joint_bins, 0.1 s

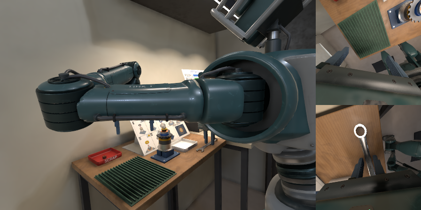R joints 85 64 -103 127 77 -78 -25, 345 -243 895, -1 -1 -100, -100 0 1, 28. L joints 92 53 -75 115 99 -104 -156, 401 216 1072, 0 -1 -100, -62 -79 1, 110. Torso joints 416. Base. Camera -59 558 1227, 70 -71 -13, -72 -70 -6

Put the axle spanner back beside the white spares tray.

132 129 132 130 134 123 127 64 128 128 128 128 128 128 128 255 128 128 128 128
